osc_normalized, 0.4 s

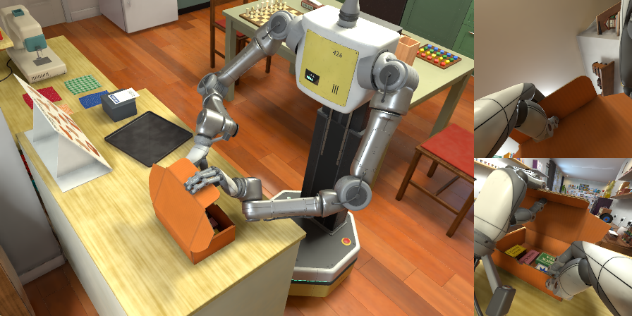R 630 -68 69, 7 41 -91, 100 1 8, 0, tips 18 47 133, 27 62 137, 8 60 136, -12 47 60. L 732 15 204, 98 -18 -4, -4 1 -100, 0, tips 20 -55 128, 24 -67 136, 7 -66 139, -12 -66 135. Camera 1231 710 1096, -52 -53 -67, -74 68 4

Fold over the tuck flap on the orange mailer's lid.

[0.003, 0.000, -0.002, 0.000, 0.000, 0.000, 1.00, -0.003, -0.014, 0.008, -0.003, -0.006, -0.002, 0.001, -0.008, -0.004, 0.000, 0.000, 0.000, 0.001, -0.003, -0.003, 0.000, 0.000, 0.000, 1.00, -0.002, 0.006, 0.002, 0.000, 0.000, 0.000, 0.000, 0.000, 0.000, 0.000, 0.000, 0.000]
